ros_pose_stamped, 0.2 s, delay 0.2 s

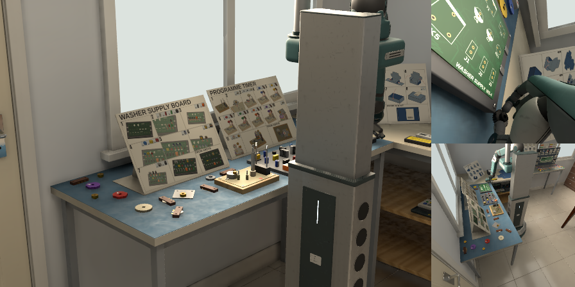R 622 261 804, 49 -25 -83, 46 89 0, 9, tips 18 30 106, 18 64 108, 7 45 65. Base. Camera -1727 -1145 1625, 66 69 -31, 72 -70 -1
pose: {position: {x: 0.6224, y: 0.2614, z: 0.8036}, orientation: {x: 0.226, y: 0.930, z: -0.068, w: 0.283}}
gripper: {position: 0.0091}
thumb: {thumb_x: 0.0176, thumb_y: 0.0301, thumb_z: 0.1058}
index: {index_x: 0.0180, index_y: 0.0635, index_z: 0.1077}
middle: {middle_x: 0.0065, middle_y: 0.0447, middle_z: 0.0648}
base: {forward: 0.0000, left: 0.0000, turn_left: 0.000}

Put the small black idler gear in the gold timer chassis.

pose: {position: {x: 0.5493, y: 0.3040, z: 0.8328}, orientation: {x: 0.167, y: 0.942, z: -0.050, w: 0.288}}
gripper: {position: 0.0062}
thumb: {thumb_x: 0.0180, thumb_y: 0.0315, thumb_z: 0.1053}
index: {index_x: 0.0188, index_y: 0.0598, index_z: 0.1066}
middle: {middle_x: 0.0065, middle_y: 0.0441, middle_z: 0.0664}
